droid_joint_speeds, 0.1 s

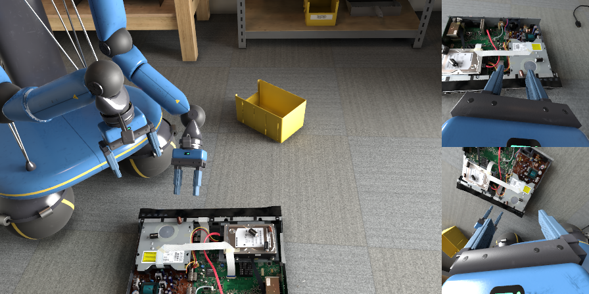R joints -34 14 102 1 -111 -141, 450 33 389, 7 6 -100, -8 -99 -6, 94. L joints 19 -10 70 -118 54 -108, 418 164 154, 54 -57 -62, -77 -64 -8, 47. Torso joints 182. Camera 1134 -207 1032, -61 43 -67, 62 78 -6

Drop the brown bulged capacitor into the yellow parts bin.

[0.00, 0.00, 0.00, 0.00, 0.00, 0.00, 0.00, -0.13, 0.29, -0.61, 0.01, 0.12, -0.02, 0.50, 0.000]
